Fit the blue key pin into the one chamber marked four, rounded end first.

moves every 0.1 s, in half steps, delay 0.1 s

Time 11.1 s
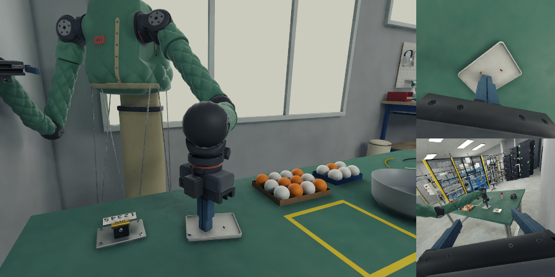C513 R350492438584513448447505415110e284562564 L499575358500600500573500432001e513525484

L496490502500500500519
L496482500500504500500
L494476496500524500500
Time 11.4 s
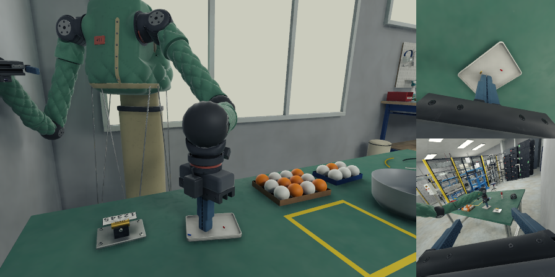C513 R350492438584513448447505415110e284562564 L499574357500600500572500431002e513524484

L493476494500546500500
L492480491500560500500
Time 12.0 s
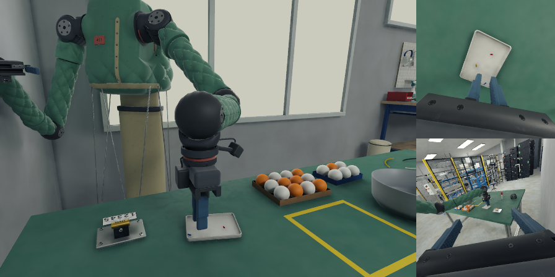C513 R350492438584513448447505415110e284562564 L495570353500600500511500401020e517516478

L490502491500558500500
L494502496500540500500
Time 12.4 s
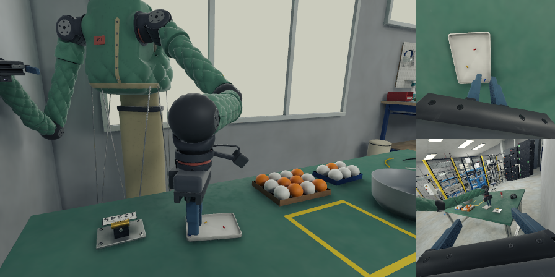C513 R350492438584513448447505415110e284562564 L494572352500600500480500402020e518513476

L499496503
hold
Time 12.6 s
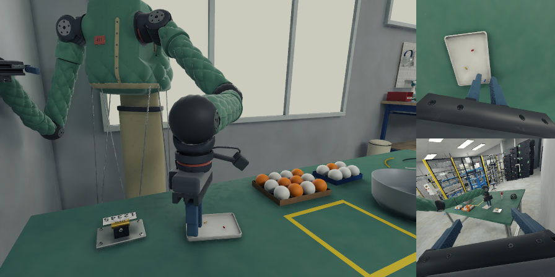C513 R350492438584513448447505415110e284562564 L494572351500600500477500403020e519513476

hold
L497496503499484498495e479510492
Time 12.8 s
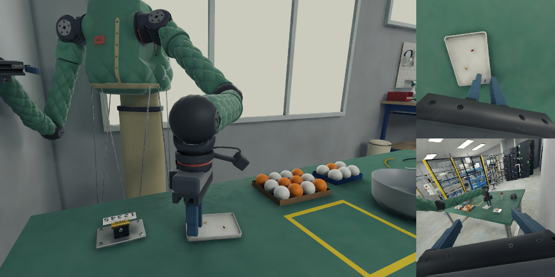C513 R350492438584513448447505415110e284562564 L494572352500600500479500402020e519513476

L495498504500468500500
L496500506500464500500
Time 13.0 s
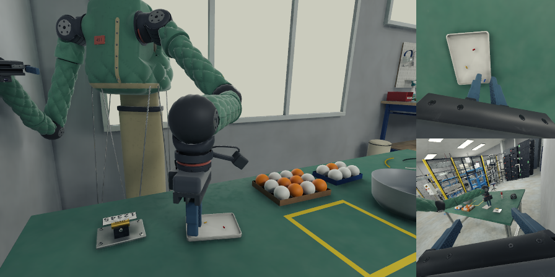C513 R350492438584513448447505415110e284562564 L493572352500600500489500401015e517515477

L498500505500466500495
L495500504500472500500
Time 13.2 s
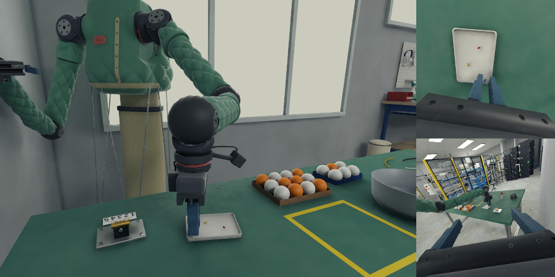C513 R350492438584513448447505415110e284562564 L493572352500600500502500400009e516516477

L495502504500480500497
L497502503499490498500
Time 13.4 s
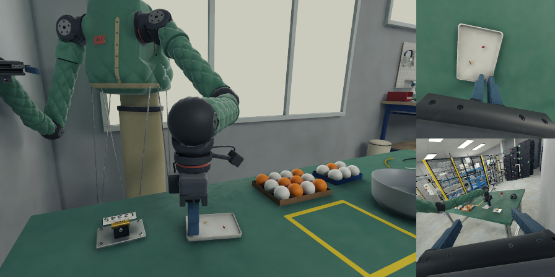C513 R350492438584513448447505415110e284562564 L493573352500600500511500401002e515517478

L499502503499496498497
L498502501
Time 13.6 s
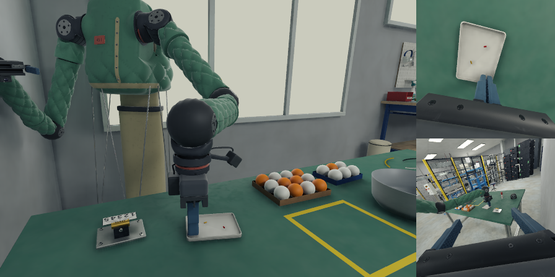C513 R350492438584513448447505415110e284562564 L493574352500600500512500401000e515517478

L501502502
hold
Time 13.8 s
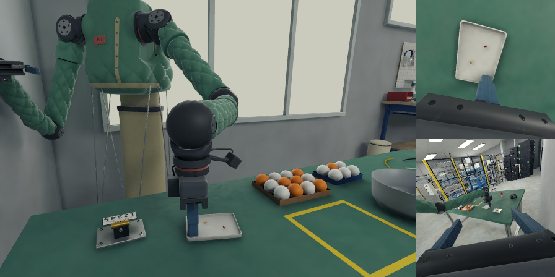C513 R350492438584513448447505415110e284562564 L493574352500600500512500401000e515518478

L499498503
hold
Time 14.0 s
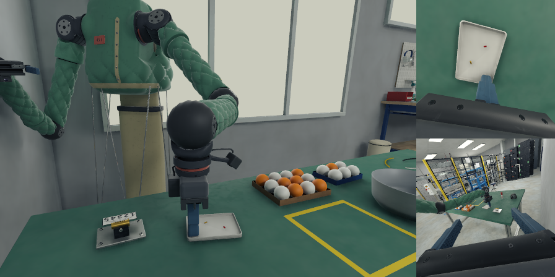C513 R350492438584513448447505415110e284562564 L493574352500600500512500401000e515517478

hold
hold
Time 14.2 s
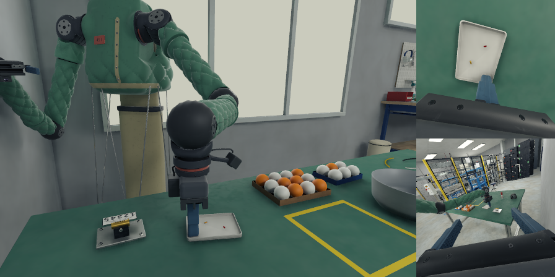C513 R350492438584513448447505415110e284562564 L493574352500600500512500401000e515518478

hold
hold
